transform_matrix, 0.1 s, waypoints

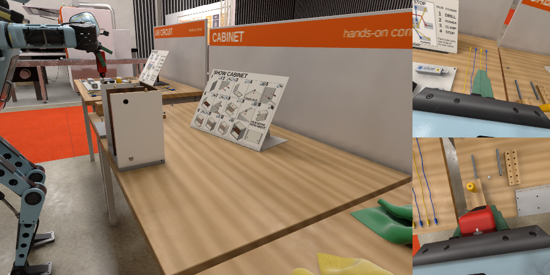R 490 32 1035, 34 1 -94, 4 -100 0, 42. L 595 392 1085, 87 -7 -50, -8 -100 -1, 0. Base. Camera 281 -1496 1139, 45 83 -33, 88 -48 1
right matrix: 0.938 0.039 0.344 0.490 0.038 -0.999 0.012 0.032 0.344 0.002 -0.939 1.035; gripper: 0.042
left matrix: 0.494 -0.083 0.865 0.595 -0.046 -0.996 -0.070 0.392 0.868 -0.005 -0.496 1.085; gripper: 0.000
base: 0.000 0.000 0.000

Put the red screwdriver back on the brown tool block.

right matrix: 0.938 0.040 0.344 0.490 0.038 -0.999 0.012 0.031 0.344 0.001 -0.939 1.036; gripper: 0.032
left matrix: 0.494 -0.083 0.866 0.595 -0.046 -0.997 -0.070 0.391 0.868 -0.005 -0.496 1.086
base: 0.003 0.020 0.000
